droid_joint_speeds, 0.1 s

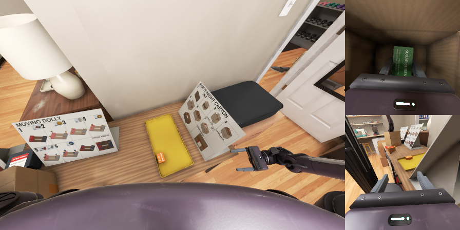R joints 64 76 -134 80 16 79 -142, 286 -327 132, -3 98 -21, 100 4 0, 80. L joints 33 93 -111 60 -24 9 20, 49 805 66, -22 34 -92, 84 54 0, 50. Torso joints 799. Base. Head 0 54. Camera 126 2 750, 59 0 -81, 0 -100 0

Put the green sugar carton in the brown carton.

[0.00, 0.00, 0.00, 0.00, 0.00, 0.00, 0.00, 0.27, 0.00, -0.01, 0.00, -0.01, -0.01, 0.01, 0.00, 0.29, 0.000, 0.000, 0.000, 0.00, 0.00, 0.00]
